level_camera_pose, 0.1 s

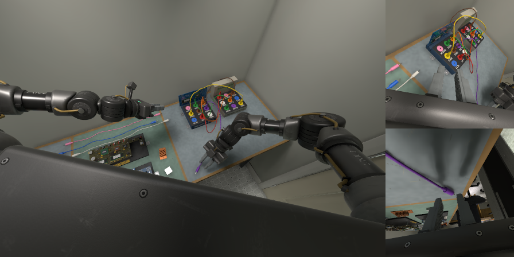R 57 711 201, -53 75 -40, 60 0 -80, 27. L -155 522 414, 60 61 52, 77 -27 -57, 21. Base. Head 12 60. Camera 759, 0 87 50, 100 0 0
R514678300447575460560500420027 L461630354560561552577473443021 B500500500 E500500

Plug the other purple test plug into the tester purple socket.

L453633349561572534554495416021
